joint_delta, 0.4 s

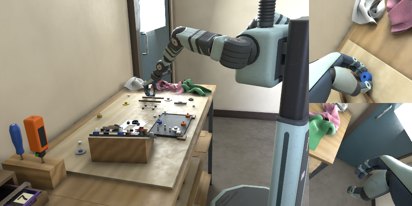R joints 116 99 96 129 84 2 -60, 374 -408 202, 0 0 -100, 100 1 0, 27, tips 12 19 104, 20 60 106, 5 59 106, -8 34 55. L joints 104 -7 29 59 38 -5 4, 657 80 25, -4 -2 -100, -97 -26 4, 17, tips 13 -24 104, 20 -55 105, 5 -53 105, -9 -34 55. Torso joints 684. Base. Camera -402 1137 527, 66 -67 -35, -73 -68 -6

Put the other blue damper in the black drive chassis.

R500500500500500500500499t500500500m500500500r500500500 L509501502505503493499484t500492498i499504499m500504499r500500498 B500500500
